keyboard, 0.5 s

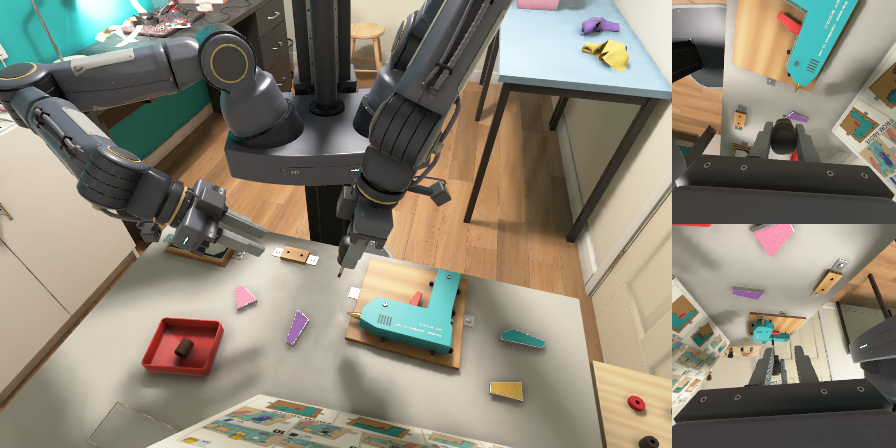R -141 454 430, 78 62 4, -5 0 100, 30. L 12 457 405, -29 96 -1, -4 -2 -100, 31. Base. Camera 616, -2 70 72, 100 2 0

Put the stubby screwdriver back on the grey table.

R> d1 f1 w1 L> a47 r3 w18 i20 q49 j13 x31
